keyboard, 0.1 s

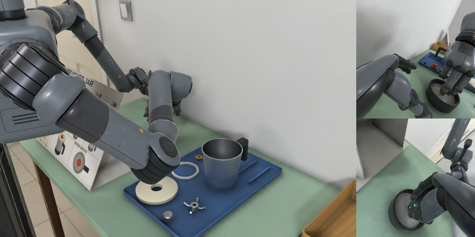R -89 561 1016, 0 100 -1, -62 1 79, 18, tips 17 30 123, 25 64 124, 6 65 125, -14 43 57. L -84 551 1133, 2 55 -83, -100 9 4, 96, tips 17 13 122, 29 -106 123, 6 -107 125, -13 -40 67. Base. Camera 618, -2 45 89, 100 4 0

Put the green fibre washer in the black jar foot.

R> f2 x15
